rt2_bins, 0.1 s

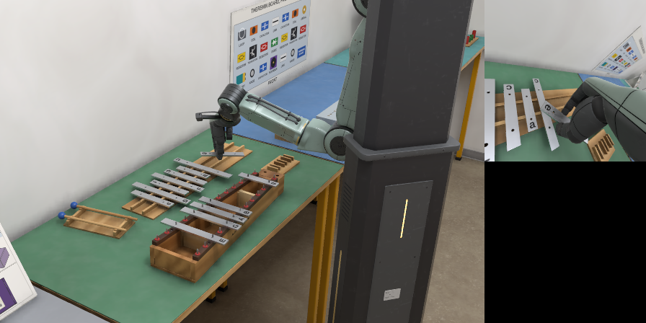R 445 309 96, 2 0 -100, 100 -10 2, 9, tips 20 36 148, 21 74 150, 8 54 75, -14 51 67. Base. Camera -1387 787 994, 86 -26 -44, -28 -96 3

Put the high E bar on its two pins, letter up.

0 117 127 132 128 129 156 255 128 128 128 128 128 128 128 128 128 128 128 128 128 128 128
